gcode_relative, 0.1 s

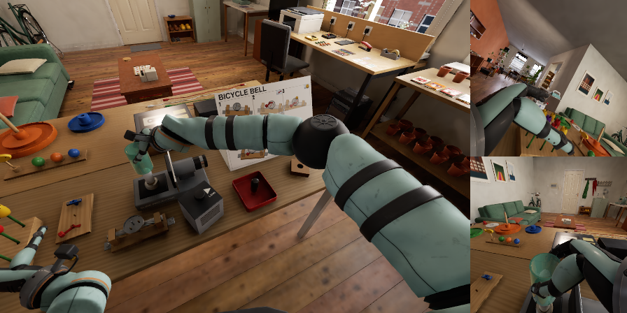R 558 226 207, -11 67 -73, 98 17 1, 47, tips 12 10 104, 18 69 105, 3 70 105. L 329 411 209, 86 51 -9, 47 -83 -29, 81, tips 13 10 103, 18 -89 104, 3 -89 105. Base. Head -6 38. Camera 154 -7 591, 69 -8 -72, -10 -99 2

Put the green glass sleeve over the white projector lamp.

T1 G91 G1 X-0.7 Y-0.2 Z-5.6 A-0.6 B0.1 C0.0 S32.8
